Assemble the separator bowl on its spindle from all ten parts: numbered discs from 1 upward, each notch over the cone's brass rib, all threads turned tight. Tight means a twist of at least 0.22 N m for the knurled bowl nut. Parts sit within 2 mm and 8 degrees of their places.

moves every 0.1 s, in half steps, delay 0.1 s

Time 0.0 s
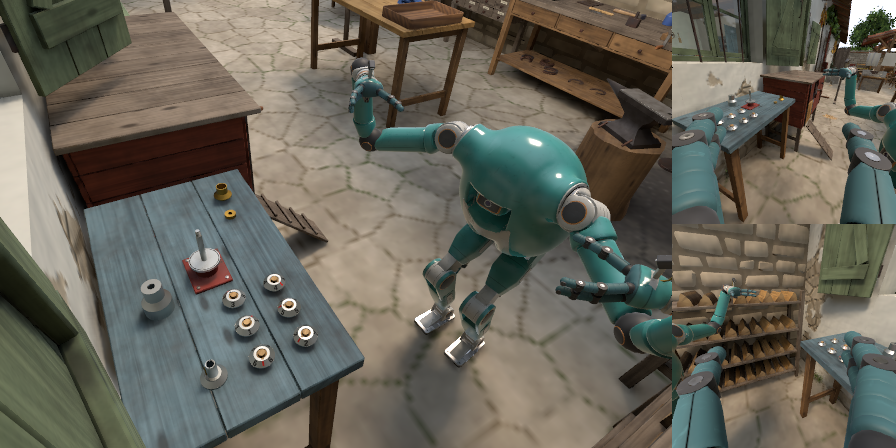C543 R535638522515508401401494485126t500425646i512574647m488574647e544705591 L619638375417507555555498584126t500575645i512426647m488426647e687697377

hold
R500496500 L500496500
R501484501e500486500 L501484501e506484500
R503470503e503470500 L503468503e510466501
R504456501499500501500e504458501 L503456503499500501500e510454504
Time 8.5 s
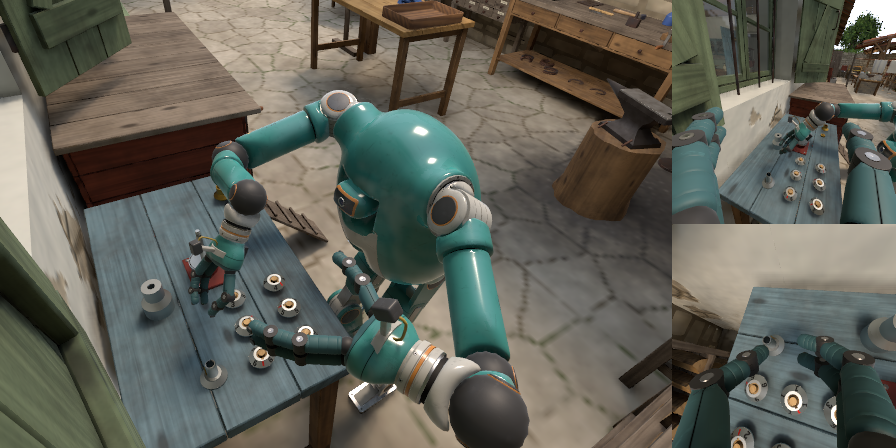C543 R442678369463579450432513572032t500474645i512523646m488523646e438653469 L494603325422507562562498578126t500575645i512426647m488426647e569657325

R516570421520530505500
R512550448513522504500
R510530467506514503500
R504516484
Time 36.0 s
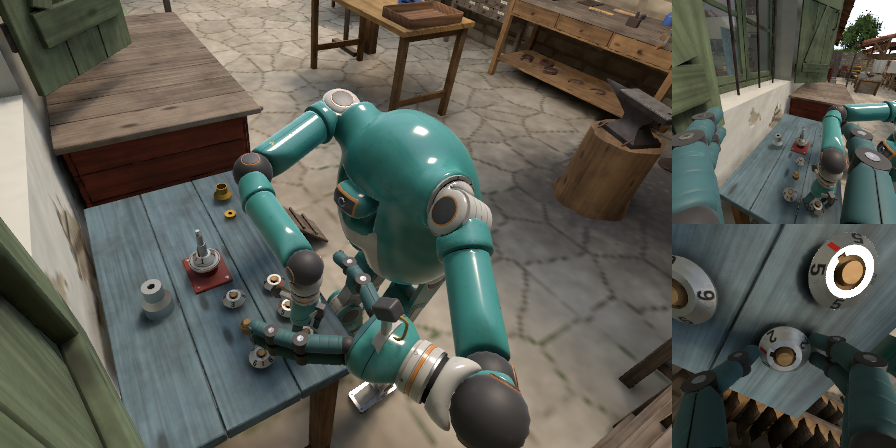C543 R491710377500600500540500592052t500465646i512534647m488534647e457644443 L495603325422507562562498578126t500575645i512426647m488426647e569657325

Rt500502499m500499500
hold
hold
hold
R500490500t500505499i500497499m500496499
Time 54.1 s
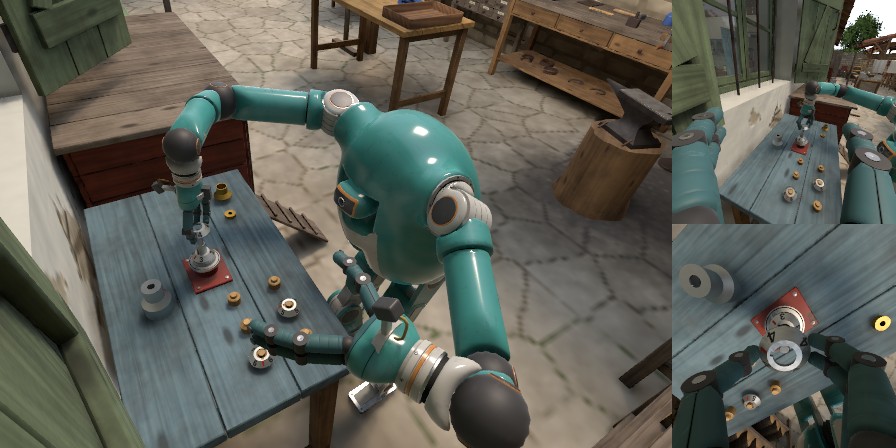C543 R423677427496600501510499600051t500466645i512534647m488534647e428629500 L495603325422507562562498578126t500575645i512426647m488426647e569657325

R500546500500540500500
R500526500500526500500
R500512500500512500500
hold
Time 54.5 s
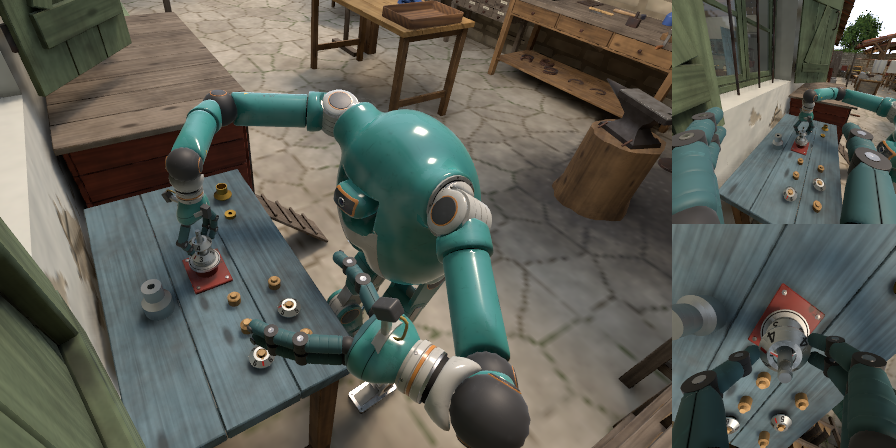C543 R422687427496600502541500591051t500466645i512534647m488534647e428634500 L495603325422507562562498578126t500575645i512426647m488426647e569657325

hold
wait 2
R501502501500502500500
R501508501
R501518501500502500500
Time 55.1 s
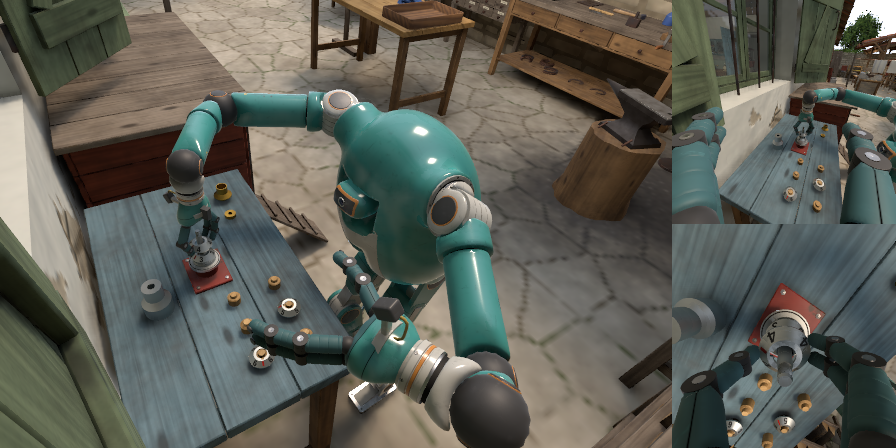C543 R422688427496600502542500591051t500466645i512534647m488534647e427634500 L495603325422507562562498578126t500575645i512426647m488426647e569657325

R500524500
R500528500
R500526500
R500522500
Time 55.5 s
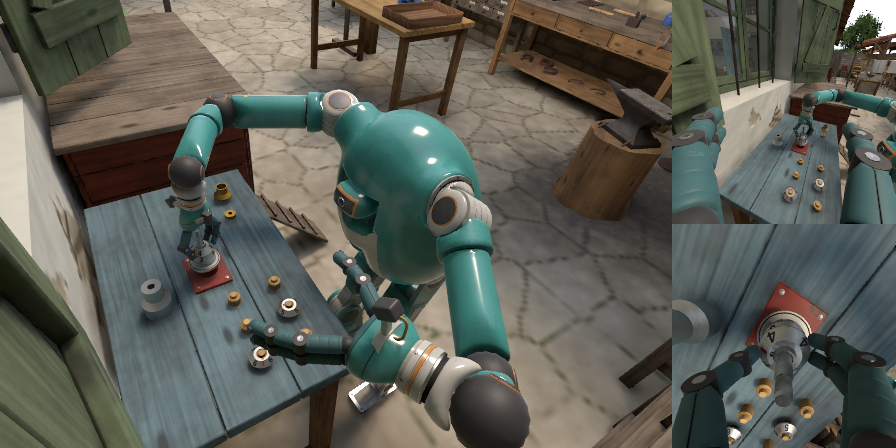C543 R422692427496600503542499591051t500466645i512534647m488534647e427636500 L495603325422507562562498578126t500575645i512426647m488426647e569657325

R500514500t500504499i500497499m500497499
R500508500t500501500i500499500m500499500
R500504500t500499500i500501500m500501500
Rt500498500i500502500m500502500
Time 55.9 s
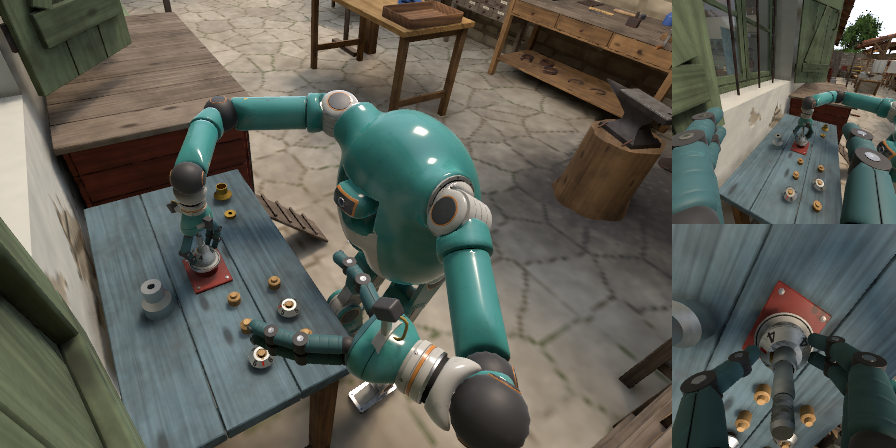C543 R422696427496600503542500591052t500465645i512534646m488534647e427638500 L495603325422507562562498578126t500575645i512426647m488426647e569657325

Rt500497500i500504500m500504500
Rm500503500
Rt500498500
R500498500t500498500
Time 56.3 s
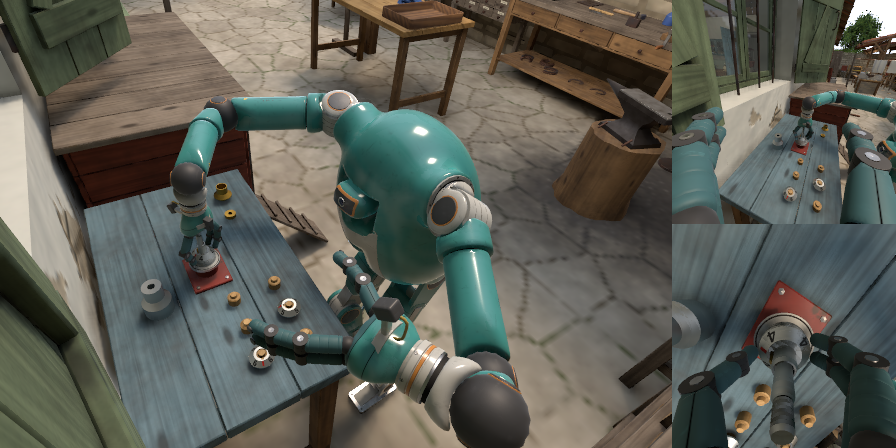C543 R422696427496600503542500591058t500462645i512537647m488538647e427638500 L495603325422507562562498578126t500575645i512426647m488426647e569657325

R500488500i500501500
R503476500
R511468494
R524466487
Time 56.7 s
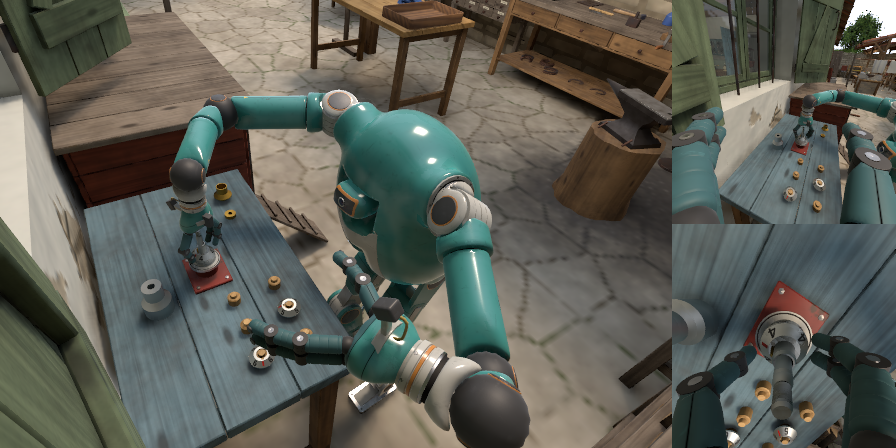C543 R423693427496600502542500591060t500461645i512538647m488538647e427637500 L495603325422507562562498578126t500575645i512426647m488426647e569657325

R546476475
R570490462499500499500
R591498452499498496500
R601498448
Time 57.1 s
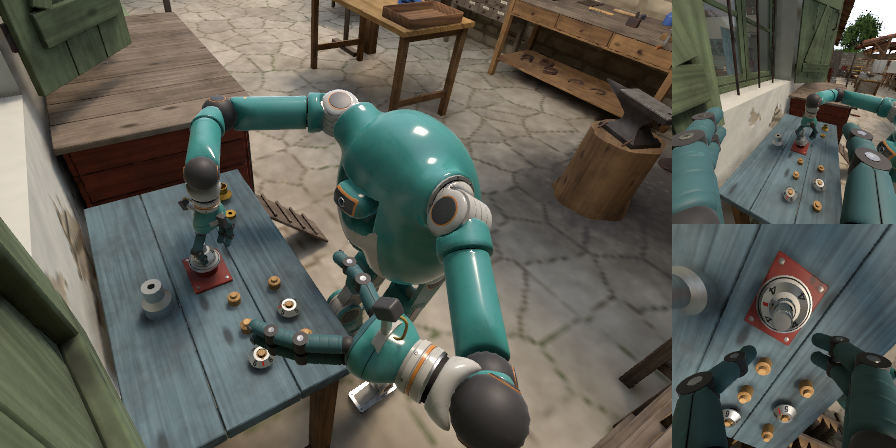C543 R435689421496600502542500591061t500461645i512538647m488538647e428635495 L495603325422507562562498578126t500575645i512426647m488426647e569657325

R607500445500500497500
R610504445499500496500e522500423
R608514444
R607530445497498497500
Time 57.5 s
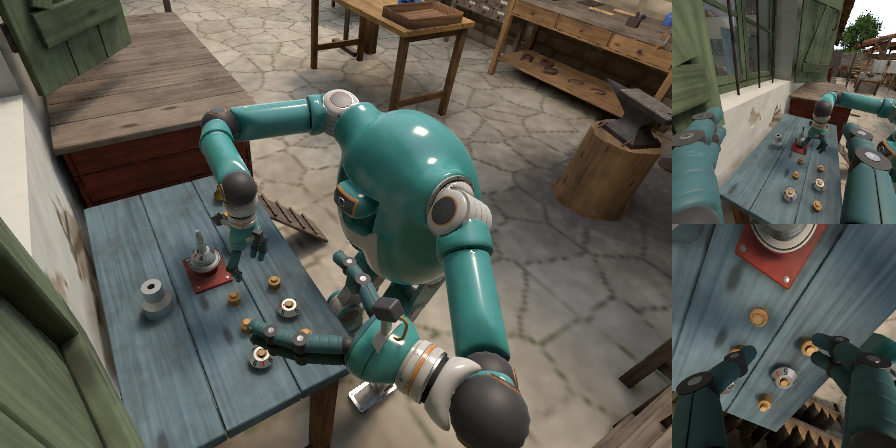C543 R458689409498600501542500591061t500461645i512538647m488538647e432635480 L495603325422507562562498578126t500575645i512426647m488426647e569657325

R597550449
R582560457500500497500
R558552470500500497500
R534534483
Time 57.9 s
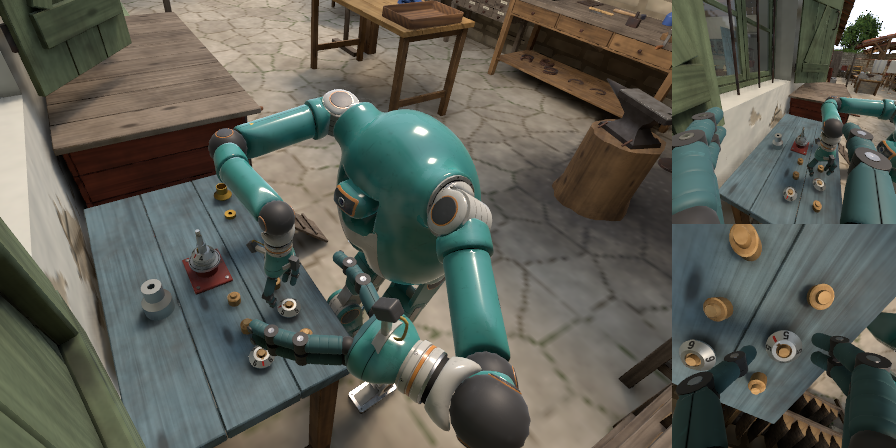C543 R477700398500600501541499591061t500460645i512538647m488538647e439641464 L495603324422507562562498578126t500575645i512426647m488426647e569657325

R515516493
R506506497499500499500
R500500500
hold
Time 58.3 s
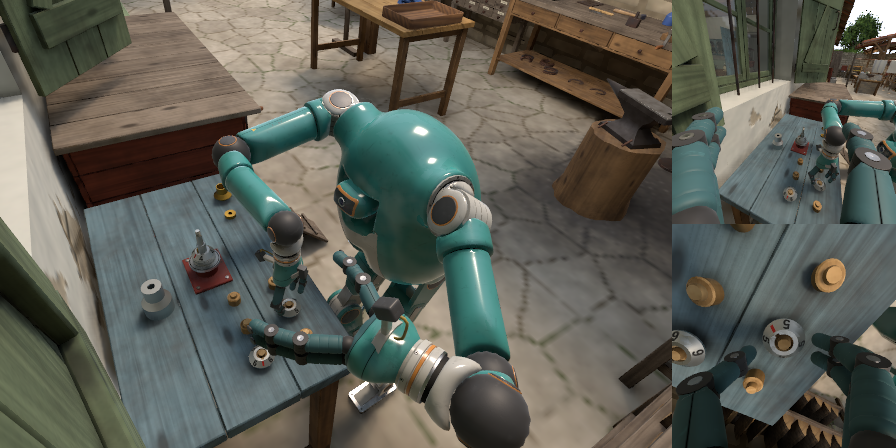C543 R480703397500600500541500591061t500460645i512538647m488538647e441644460 L495603325422507562562498578126t500575645i512426647m488426647e569657325

hold
hold
R500506500
R499514499
R499526499
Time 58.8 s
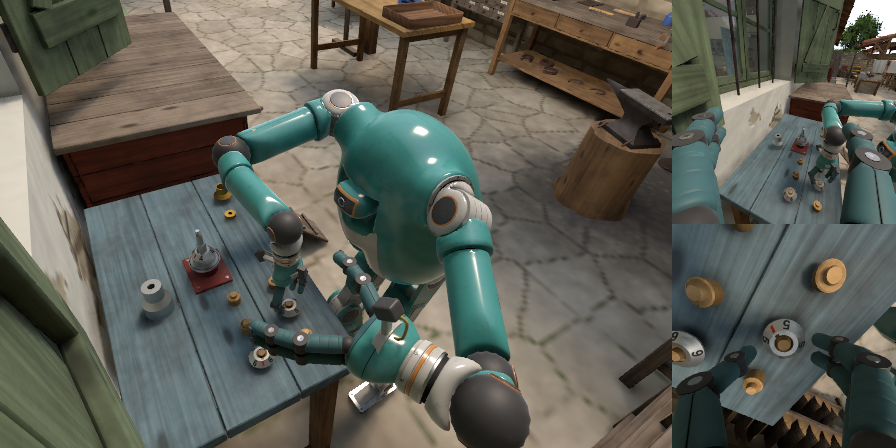C543 R480704397500600500541500591061t500460645i512538647m488538647e441644461 L495603325422507562562498578126t500575645i512426647m488426647e569657325

R499532499
R500528500
R500518500
R500508500
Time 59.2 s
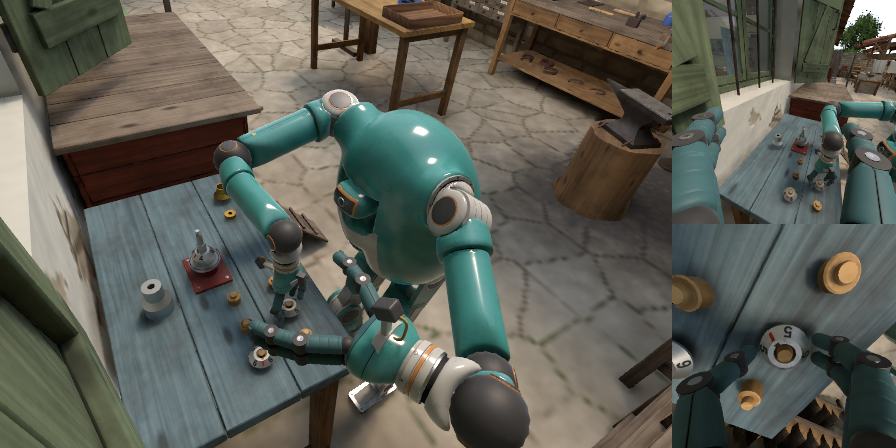C543 R480709397500600500541500591061t500460645i512538647m488538647e442647461 L495603325422507562562498578126t500575645i512426647m488426647e569657325

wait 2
Rt500505500i500495500m500495500
hold
Rt500505500i500495500m500495500
Rt500505500i500495500m500495500
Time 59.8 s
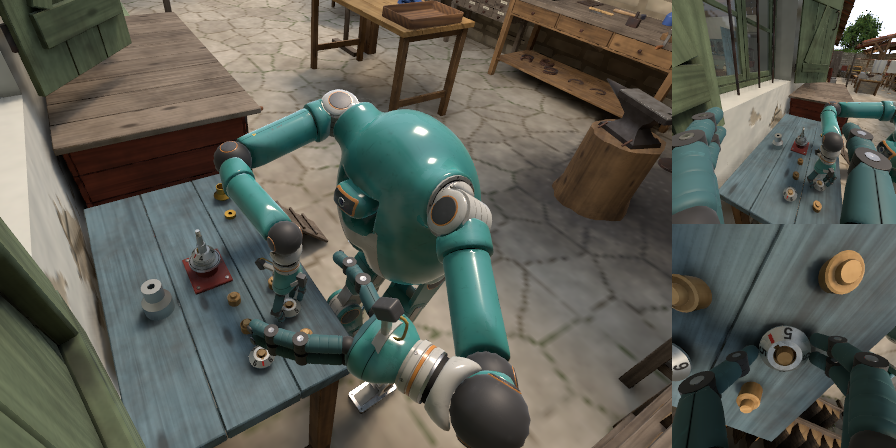C543 R480710397500600500541500591053t500464646i512534647m488534647e442648461 L495603325422507562562498578126t500575645i512426647m488426647e569657325

Rt500502500i500499500m500498500
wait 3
R500492500t500505499i500497499m500497499
R499480501m500496499
R493458504500498500500t500506499i500496499m500495499
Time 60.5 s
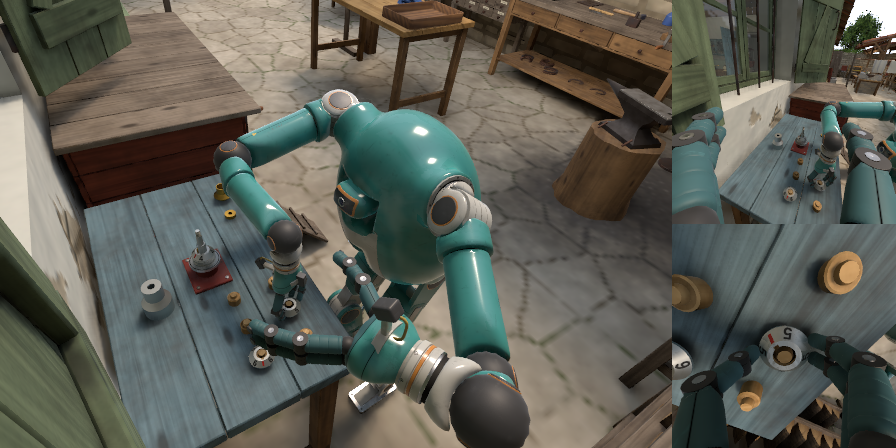C543 R480709397500600500541500591050t500466645i512533646m488533647e442647461 L495603325422507562562498578126t500575645i512426647m488426647e569657325

R483440509500494500500t500505500i500496500m500495500
R465422519500488500500t500504500i500496500m500496500
R445408530500484500500t500499501i500500501m500500501
R438416532500484500500
